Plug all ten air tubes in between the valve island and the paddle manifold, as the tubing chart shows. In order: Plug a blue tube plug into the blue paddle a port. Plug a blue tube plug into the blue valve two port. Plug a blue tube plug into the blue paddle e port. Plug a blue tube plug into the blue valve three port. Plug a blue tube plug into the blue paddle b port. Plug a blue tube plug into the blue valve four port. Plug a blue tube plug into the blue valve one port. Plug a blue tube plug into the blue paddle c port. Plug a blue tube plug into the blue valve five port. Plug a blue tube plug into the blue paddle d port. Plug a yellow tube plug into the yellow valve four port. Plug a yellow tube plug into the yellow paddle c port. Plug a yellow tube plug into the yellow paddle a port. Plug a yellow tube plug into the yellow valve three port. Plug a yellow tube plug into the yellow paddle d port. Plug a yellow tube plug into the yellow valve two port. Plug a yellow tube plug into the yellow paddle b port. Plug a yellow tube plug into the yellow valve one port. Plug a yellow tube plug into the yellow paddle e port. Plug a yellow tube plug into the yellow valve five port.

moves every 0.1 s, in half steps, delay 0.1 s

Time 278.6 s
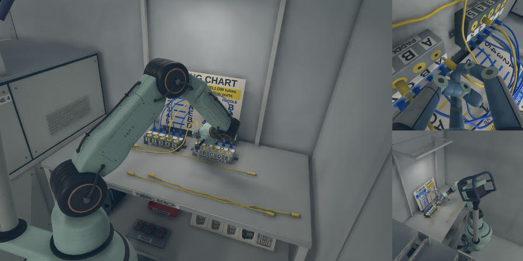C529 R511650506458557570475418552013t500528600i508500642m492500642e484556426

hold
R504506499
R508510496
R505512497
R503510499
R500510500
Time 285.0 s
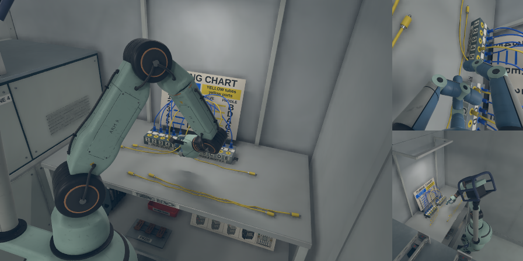C529 R489648472450560562555468577029t500528602i517509646m483510647e473540413

R412512527439534554500
R412512534436534551500
R412512540435532547500
R415512545435530541500
R414512555434530536500
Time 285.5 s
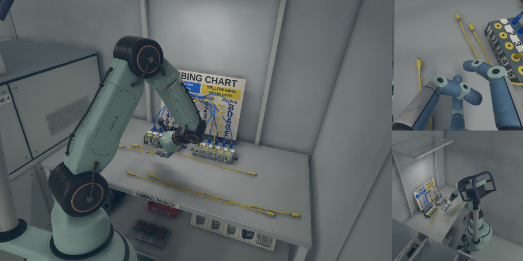C529 R464651480435563543575543551029t500528602i517509646m483510647e466541421

R413512565436530530500
R418514575442528524500
R426516584449524518500
R442520578463518512500
R456522568475512507500
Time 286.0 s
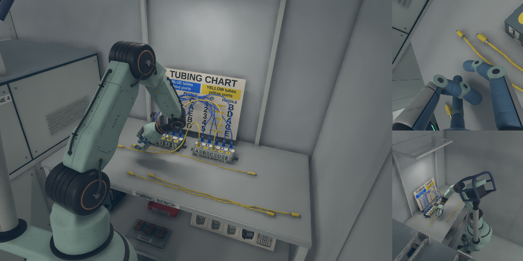C529 R440655498427564523565576496029t500528602i517509646m483510647e459548436

R469526547489508503500
R481526528
R492516512
R499506504
hold
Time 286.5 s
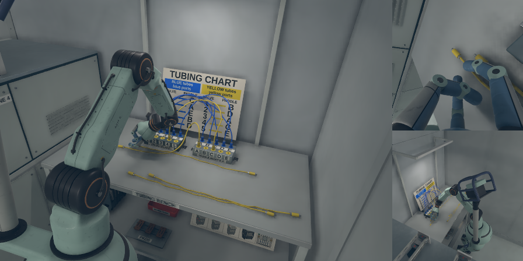C529 R432661509426565519562576483028t500528602i517509646m483510647e457555444

R500500500500500500500
hold
hold
R489502503
R475506507
R466510508
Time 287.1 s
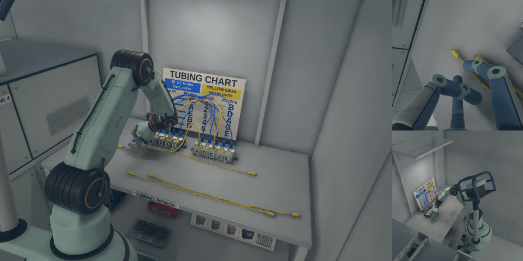C529 R430662509426565520562576483029t500528602i517509646m483510647e455555445

R464514510
R468518509
R475520507
R482520505
R489522503
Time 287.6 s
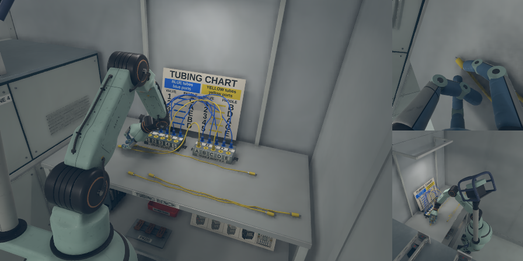C529 R422666511426565519562576483029t500528602i517509646m483510647e452557448

R496520501
R499514502
R500508500
hold
Ri499501501
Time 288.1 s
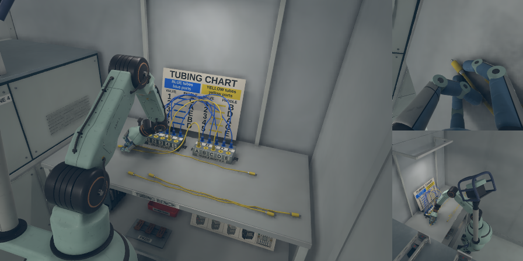C529 R421670512426565520562576483028t500528602i517509646m484509646e452560450

R500502500500498500500i498502501m499502501
Ri498503501m499503501
Ri498505501m499504502
Ri491499500m509498500
Ri483493491m514494494
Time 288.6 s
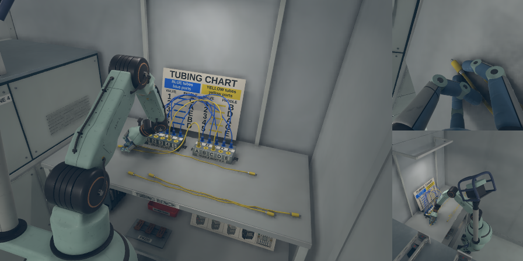C529 R421670512426565519563576484027t500528602i516508647m484509646e452560450

Ri485492491
Ri489494492
Ri492499495m508499496
Ri492501496m508501497
Rt500500499i492501497
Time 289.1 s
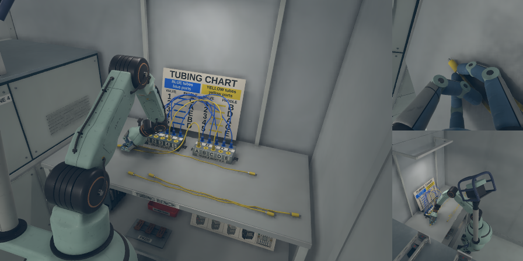C529 R421671512426565519563576484016t500528602i508503643m489503644e452560450

hold
hold
hold
Ri485492490m516492490
hold
